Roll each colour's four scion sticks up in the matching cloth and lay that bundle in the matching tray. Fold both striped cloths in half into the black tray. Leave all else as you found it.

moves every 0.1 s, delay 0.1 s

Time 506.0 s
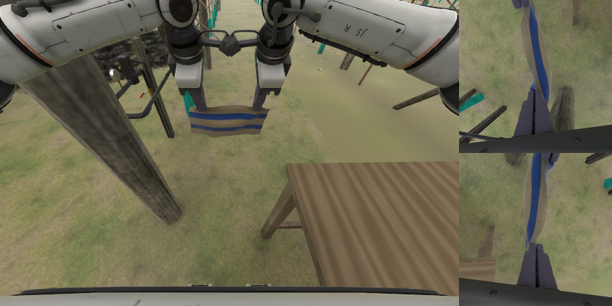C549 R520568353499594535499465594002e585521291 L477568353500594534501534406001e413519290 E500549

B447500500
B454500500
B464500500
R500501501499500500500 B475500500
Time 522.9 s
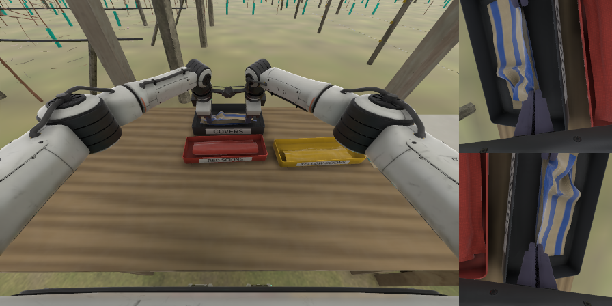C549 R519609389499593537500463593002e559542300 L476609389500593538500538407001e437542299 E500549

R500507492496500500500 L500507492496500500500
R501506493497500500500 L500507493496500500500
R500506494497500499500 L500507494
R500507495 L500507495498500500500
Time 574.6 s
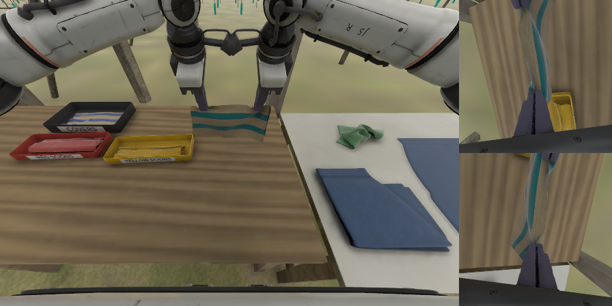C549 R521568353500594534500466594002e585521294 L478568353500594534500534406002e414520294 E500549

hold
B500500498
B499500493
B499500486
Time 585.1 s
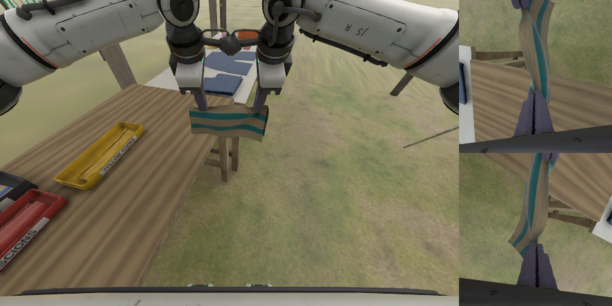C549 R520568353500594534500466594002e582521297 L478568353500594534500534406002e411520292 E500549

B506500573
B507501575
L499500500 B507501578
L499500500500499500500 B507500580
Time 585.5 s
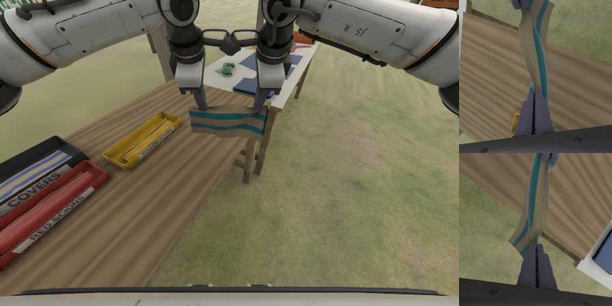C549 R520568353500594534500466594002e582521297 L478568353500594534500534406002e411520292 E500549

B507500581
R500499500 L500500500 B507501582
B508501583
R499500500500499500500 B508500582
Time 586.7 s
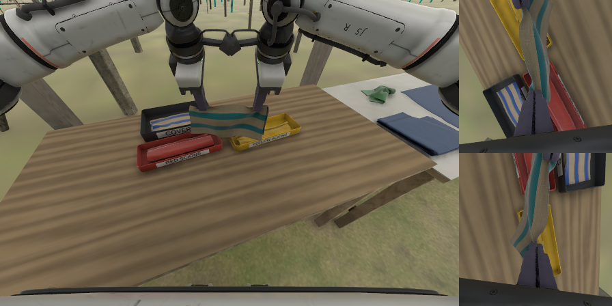C549 R520568353500594534500466594002e582521297 L478568353500594534500534406002e412520292 E500549

B505500554
B505501549
L501500500 B504501543
B503500537
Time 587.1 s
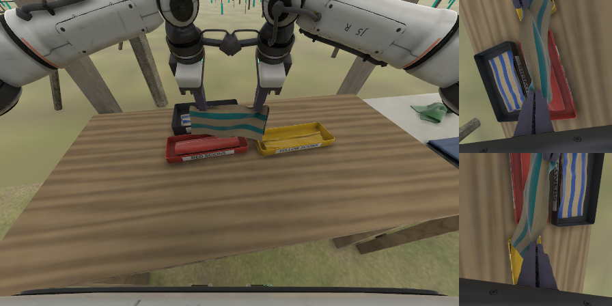C549 R521568353500594534500466594002e583521296 L478568353500594534500534406002e412520293 E500549

B503500531
R502499500 B502500524
R501500500 B501500518
R501500499 L501500500 B501500511
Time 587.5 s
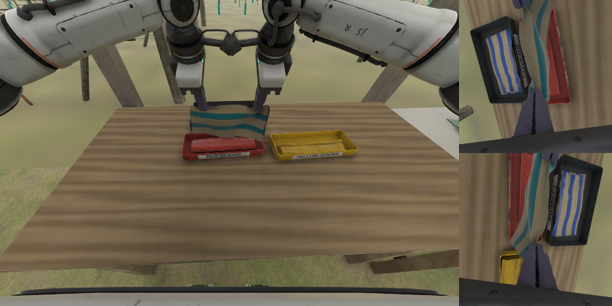C549 R521568353500594534500466594002e585521294 L478568353500594534500534406002e414520294 E500549

hold
L501500500 B507500500
B515500500
R500501502 B517500500
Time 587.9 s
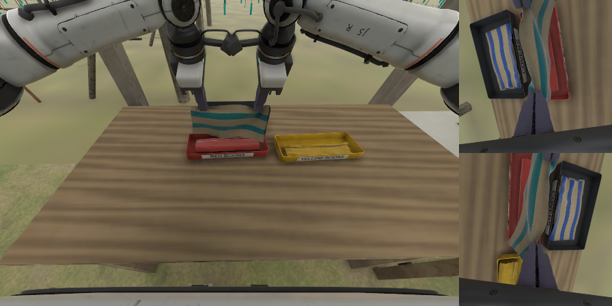C548 R521568353500594535500465594002e585521296 L478567353500594535500535406002e414520296 E500549

hold
L500499499500501500500
hold
hold
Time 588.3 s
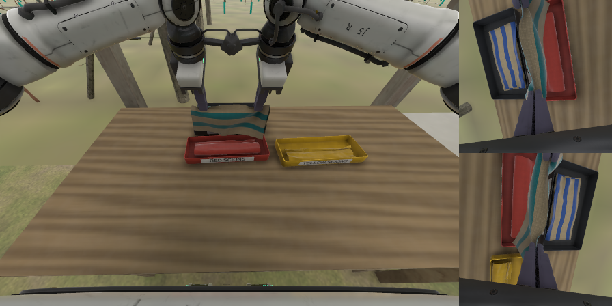C549 R521568353500594534500466594002e585521294 L478568353500594534500534406002e414520294 E500549

hold
hold
hold
hold
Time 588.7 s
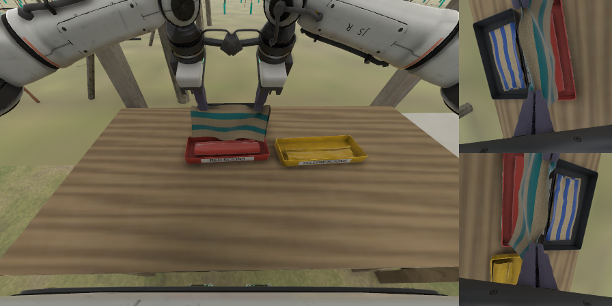C549 R521568353500594534500466594002e585521294 L478568353500594534499534406002e414520294 E500549

hold
hold
hold
hold
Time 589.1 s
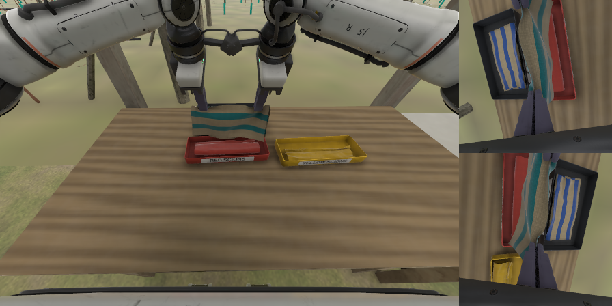C549 R521568353500594534500466594002e585521294 L478568353500594534499534406002e414520294 E500549

hold
hold
hold
hold
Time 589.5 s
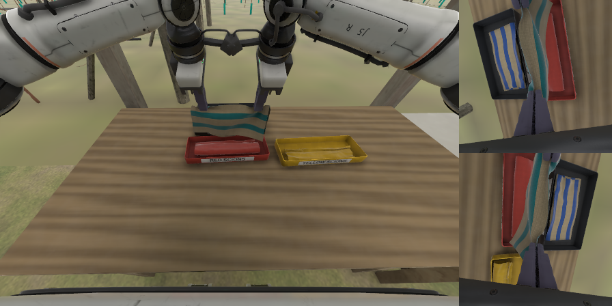C549 R521568353500594534500466594002e585521294 L478568353500594534499534406002e414520294 E500549

hold
hold
hold
hold
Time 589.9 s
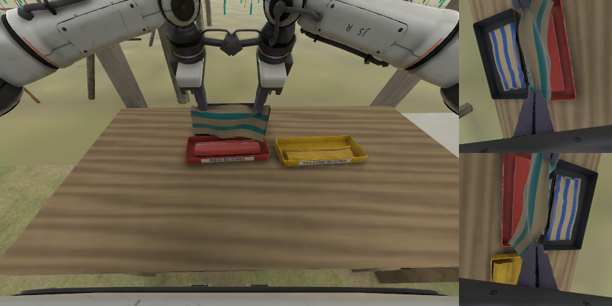C549 R521568353500594534500466594002e585521294 L478568353500594534499534406002e414520294 E500549

hold
hold
hold
hold
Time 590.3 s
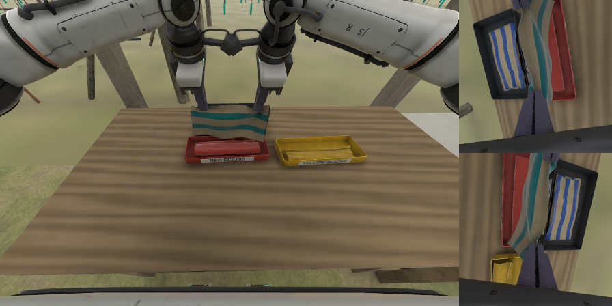C549 R521568353500594534500466594002e585521294 L478568353500594534499534406002e414520294 E500549

hold
hold
hold
hold
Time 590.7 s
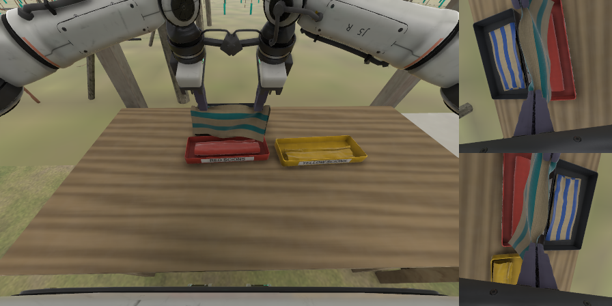C549 R521568353500594534500466594002e585521294 L478568353500594534499534406002e414520294 E500549

hold
hold
hold
hold
R500500520504500500500 L499500519504499500500
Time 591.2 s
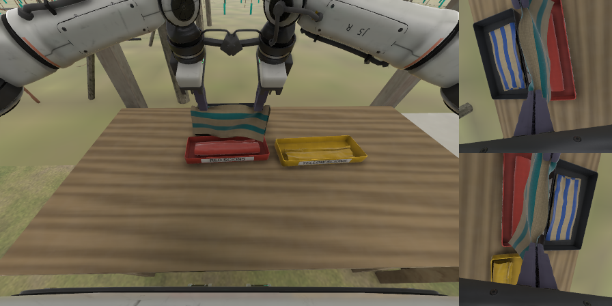C549 R521568353500594534500466594002e585521294 L478568353500594534499534406002e414520294 E500549

R499500541508499500500 L499500539508499500500
R499501547509499500500 L499501545509499500500
R499500545510499500500 L498500544509499500500
R499498542511499500500 L499499542510499500500
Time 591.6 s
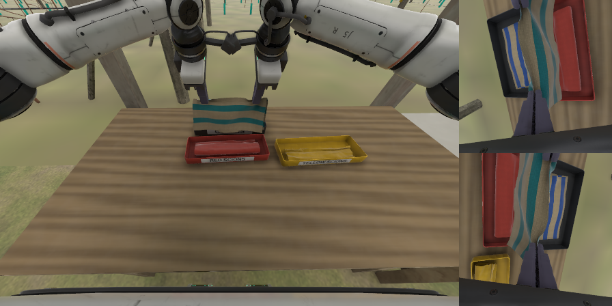C549 R520568372499589545499455589002e579522296 L478568371500589545501545411002e419522296 E500549

R499499541511500500500 L499499540511499500500
R500500540511500500500 L499500539512499500500e508502502
R500499539512500500500 L499499538512500500500
R499499537513500500500 L499498537513500500500
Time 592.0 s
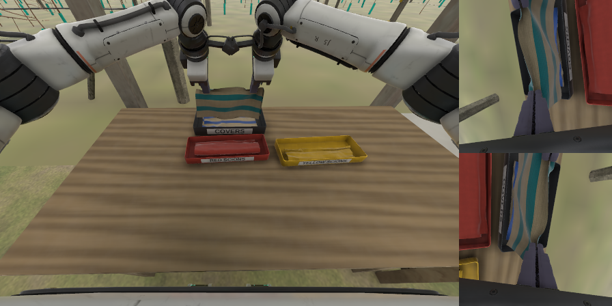C549 R520568389499581559499441581002e574524298 L477567388499581559501559419002e424524297 E500549

R500499536514500500500 L499499536513500500500
R499499535513499500500 L499500535513500500500
R500500533513499500500 L499500533513500500500
R500500530513500500500 L500500530513500500500
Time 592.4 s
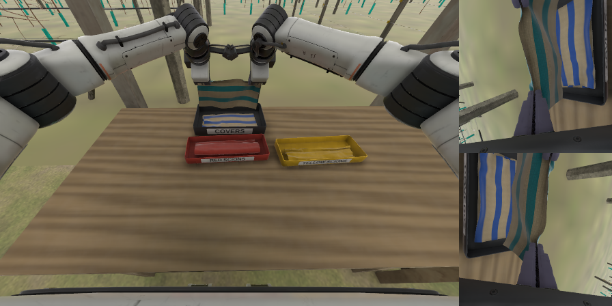C549 R520567403499570571498429570002e570528299 L477568402499570571501571430002e428528299 E500549

R500501528512500501500 L500501528512500500500
R500502528512500501500 L499502528512500500500
R499503528512500500500 L499503528512500500500
R500504527511500500500 L499504527512500501500
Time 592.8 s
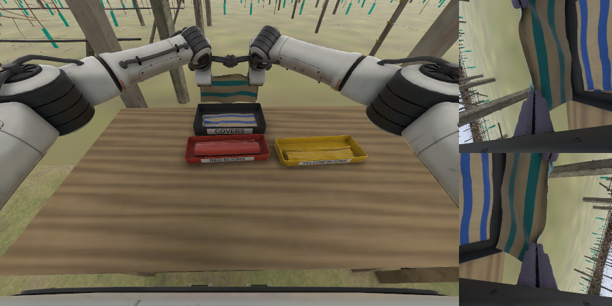C549 R520568415498556583499417556002e565533300 L477568415499556583501583444002e432533299 E500549

R500505525511500500500 L499505525511499501500
R500506522512501500500 L500506522511500500500
R500507518512501500500 L499507518511500500500
R500507513510500500500 L498507513511499500500
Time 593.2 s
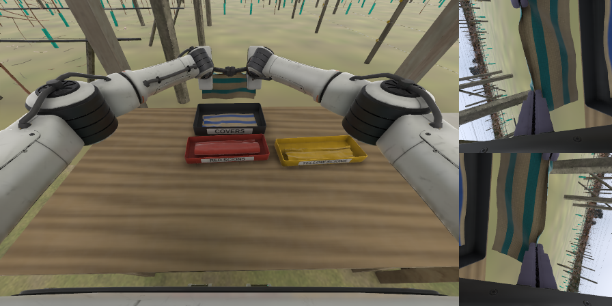C549 R519571426499542591499409542002e558539300 L477571425498542591500591458002e439539300 E500549

R500508508508500500500 L500508508509500500500
R501509504506500500500 L500510504506500500500
R500511502 L500510502503500500500
R500511501502500500500e496502499 L500512501
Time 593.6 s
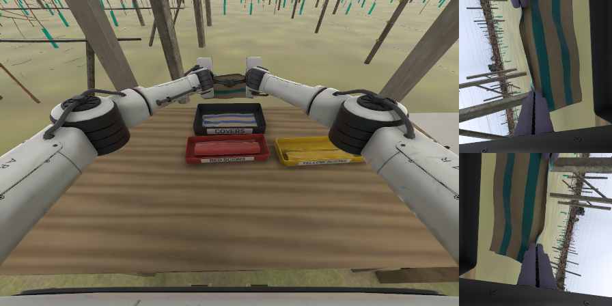C549 R519575429498532595499405532002e556543300 L477575428498531595501595469002e441544299 E500549

R500512501 L500512501501500500500
R500512501501500500500 L500513501502500500500
R500513500501500500500 L500513500
R500507500 L500507500501500500500
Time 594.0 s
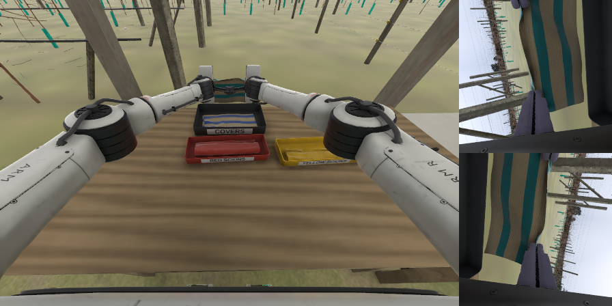C549 R519581429498530596499404530002e554546299 L477581429498530595500596470002e443548299 E500549

L500502500
R500500500
hold
hold
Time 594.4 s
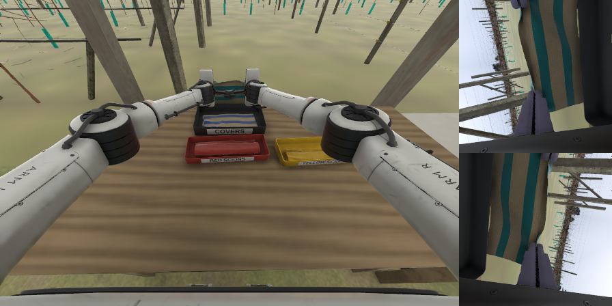C549 R519581429498529596499404529002e554546299 L477582429499529596500596471002e443548299 E500549

hold
hold
R501500500
R501499500
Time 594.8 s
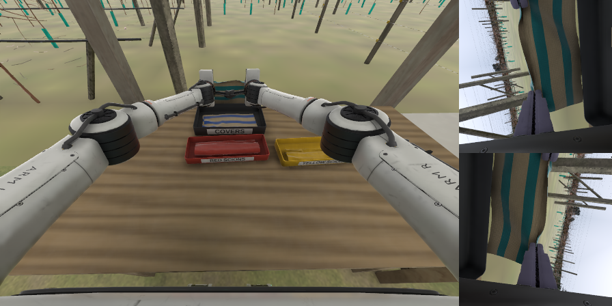C549 R519581429498529596499404529002e554546299 L477582429499529596500596471002e443548299 E500549

R501499500
hold
hold
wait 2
R501504495494501500500 L499504495494499500500
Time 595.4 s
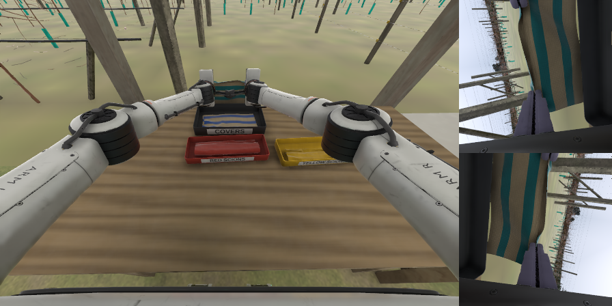C549 R520581429498529596499404529002e554546299 L477582429499529596500596471002e443548299 E500549

R501508490488501500500 L499508490487499500500e494487501
R501509487485500500500 L499509487485500500500e494485502
R501509486485500500500 L499509486485500500500
R501509485486500500500 L500509485486500500500
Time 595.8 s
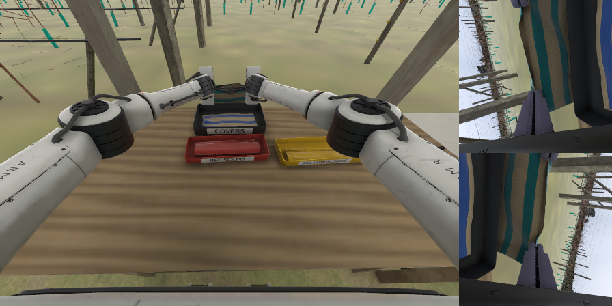C549 R520584425498546589499411546002e557542300 L477585424498546589501589454002e441543299 E500549

R501509484488500499500 L501509484488500500500
R500509484490500499500 L500509484490500500500
R500509483490500500500 L500508484490500500500
R500508483490500500500 L499508483490500500500
